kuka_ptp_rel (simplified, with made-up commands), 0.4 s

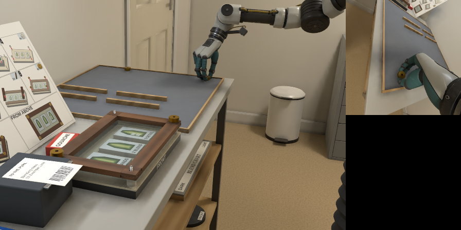R joints 23 47 62 72 -69 -55, 471 -536 24, 0 1 -100, 87 50 0, 18, tips 15 30 125, 24 63 126, 6 62 125, -9 41 58, -21 41 53. Torso joints 389. Base. Camera 963 899 434, -23 -91 -35, -97 24 3

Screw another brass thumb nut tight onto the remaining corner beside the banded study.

PTP_REL {A1 -0.67, A2 4.76, A3 8.90, A4 2.65, A5 -4.42, A6 6.75}
GRIP(3.3)
SET_index({index_x -0.4, index_y -1.0, index_z -0.1})
SET_ring({ring_x -0.9, ring_y 0.7, ring_z -0.6})
SET_little({little_x -0.3, little_y 0.9, little_z -1.0})
